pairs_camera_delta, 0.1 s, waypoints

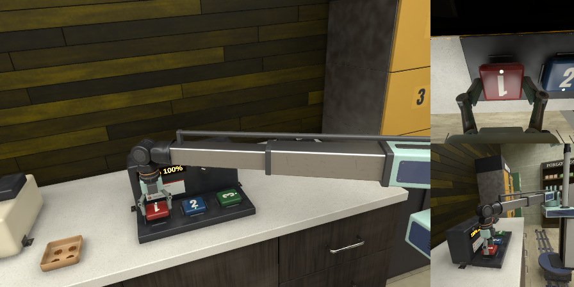R -209 235 1025, 9 92 39, 96 -19 22, 77. Base. Camera 660, -9 -92 -39

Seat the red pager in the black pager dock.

position x=+1 y=+9 z=+4 grip=-6 | base forward=+0 left=+0 turn_left=+0.0
